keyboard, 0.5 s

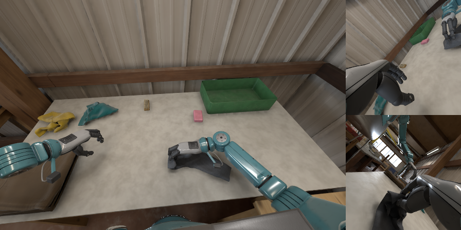R 1 576 261, -61 79 -4, -79 -61 -6, 0, tips 17 42 123, 22 57 126, 3 53 125. L -316 490 270, 12 97 23, -45 26 -86, 41, tips 15 -19 125, 21 -74 125, 4 -74 125. Base. Head -8 48. Camera 633, 0 74 67, 100 0 0

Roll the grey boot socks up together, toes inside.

R> d19 f13 w2 j4 L> x1
